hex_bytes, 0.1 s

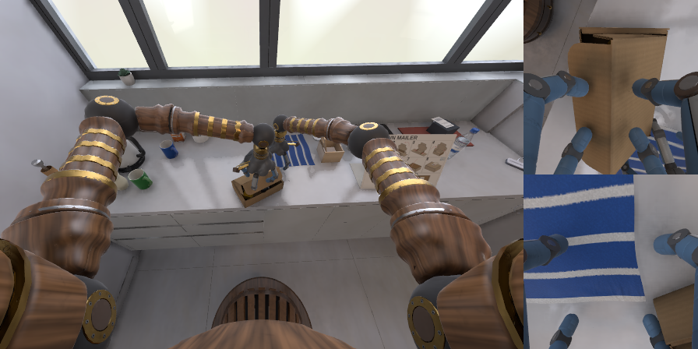R 81 793 736, -5 100 7, -71 1 -70, 141, tips 0 -80 179, 80 0 179, 0 80 179, -80 0 179. L -18 663 505, -8 99 13, -97 -11 23, 79, tips 0 49 179, 50 0 179, 1 -49 178, -50 0 179. Base. Head 0 52. Camera 828, 0 79 62, 100 0 0

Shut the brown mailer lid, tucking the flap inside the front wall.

8577CD80C80681D7FE4888008008008008008008008008008008008007FA80080080F7F489998B8008008008008008007F77F580E800800800800800800800800
